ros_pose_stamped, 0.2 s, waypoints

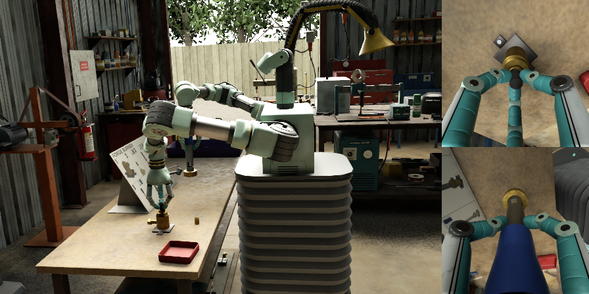R 442 -212 264, -1 0 -100, -69 73 1, 24, tips 0 -19 144, 17 10 144, -18 10 144. L 501 48 100, 0 0 -100, -96 28 0, 12, tips 0 15 147, 12 -7 147, -11 -7 146. Base. Camera 22 1475 653, 16 -96 -22, -99 -15 -5
right_pose: {position: {x: 0.4420, y: -0.2122, z: 0.2637}, orientation: {x: 0.371, y: -0.929, z: -0.002, w: 0.002}}
right_gripper: {position: 0.0238}
right_thumb: {thumb_x: 0.0000, thumb_y: -0.0194, thumb_z: 0.1441}
right_index: {index_x: 0.0174, index_y: 0.0104, index_z: 0.1442}
right_middle: {middle_x: -0.0175, middle_y: 0.0099, middle_z: 0.1442}
left_pose: {position: {x: 0.5011, y: 0.0477, z: 0.0999}, orientation: {x: 0.601, y: -0.799, z: -0.001, w: 0.001}}
left_gripper: {position: 0.0122}
left_thumb: {thumb_x: 0.0000, thumb_y: 0.0154, thumb_z: 0.1466}
left_index: {index_x: 0.0118, index_y: -0.0067, index_z: 0.1465}
left_middle: {middle_x: -0.0111, middle_y: -0.0072, middle_z: 0.1461}
base: {forward: 0.0000, left: 0.0000, turn_left: 0.000}

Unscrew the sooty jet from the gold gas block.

right_pose: {position: {x: 0.4416, y: -0.2122, z: 0.2659}, orientation: {x: 0.371, y: -0.929, z: -0.001, w: 0.002}}
right_gripper: {position: 0.0103}
right_thumb: {thumb_x: 0.0000, thumb_y: 0.0106, thumb_z: 0.1247}
right_index: {index_x: -0.0184, index_y: -0.0108, index_z: 0.1133}
right_middle: {middle_x: 0.0186, middle_y: -0.0100, middle_z: 0.1133}
left_pose: {position: {x: 0.5006, y: 0.0477, z: 0.1002}, orientation: {x: 0.757, y: -0.653, z: -0.001, w: 0.001}}
left_gripper: {position: 0.0000}
left_thumb: {thumb_x: 0.0000, thumb_y: 0.0034, thumb_z: 0.1411}
left_index: {index_x: -0.0043, index_y: 0.0028, index_z: 0.1378}
left_middle: {middle_x: 0.0009, middle_y: 0.0008, middle_z: 0.1381}
base: {forward: 0.0005, left: -0.0006, turn_left: -0.001}
